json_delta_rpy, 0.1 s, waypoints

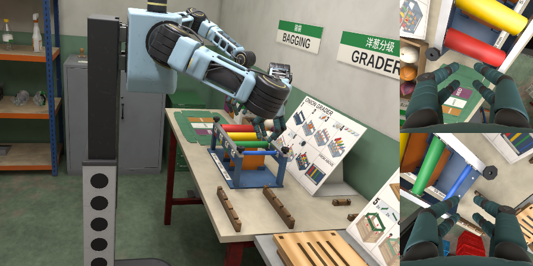R 458 -88 199, 0 0 -100, 62 -78 0, 23, tips 19 -19 131, 19 20 131, -19 19 131, -19 -20 131. L 451 232 191, 0 0 -100, -92 -38 0, 25, tips 19 21 131, 19 -21 131, -19 -20 131, -19 20 131. Base. Camera -48 -1169 620, 22 91 -35, 97 -20 10

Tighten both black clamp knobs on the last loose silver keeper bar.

{"right": {"position": {"x": -5.8, "y": 0.0, "z": 2.7}, "rotation": {"roll": -0.1, "pitch": -0.2, "yaw": 0.2}, "thumb": {"thumb_x": 0.0, "thumb_y": -0.2, "thumb_z": 0.1}, "index": {"index_x": 0.0, "index_y": 0.5, "index_z": 0.0}, "middle": {"middle_x": 0.0, "middle_y": 0.7, "middle_z": -0.1}, "ring": {"ring_x": 0.0, "ring_y": -0.1, "ring_z": -0.3}}, "left": {"position": {"x": -5.9, "y": 0.1, "z": 2.7}, "rotation": {"roll": -0.1, "pitch": -0.1, "yaw": 0.3}, "grip": 0.23, "thumb": {"thumb_x": 0.1, "thumb_y": 0.6, "thumb_z": -0.6}, "index": {"index_x": 0.0, "index_y": -0.3, "index_z": 0.0}, "middle": {"middle_x": 0.0, "middle_y": -0.8, "middle_z": -0.4}, "ring": {"ring_x": 0.0, "ring_y": -0.1, "ring_z": 0.1}}, "base": {"forward": -0.4, "left": 0.0, "turn_left": 0.0}}
